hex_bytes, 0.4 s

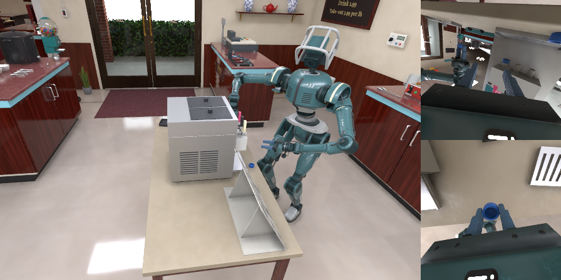R 182 826 1595, -3 100 0, -26 0 97, 34. L 384 838 1351, -93 10 36, -36 0 -93, 56. Base. Camera 944, 2 52 86, 100 -3 0

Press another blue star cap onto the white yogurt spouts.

6772A980283E840207FFD8008008008008008007E2800800800
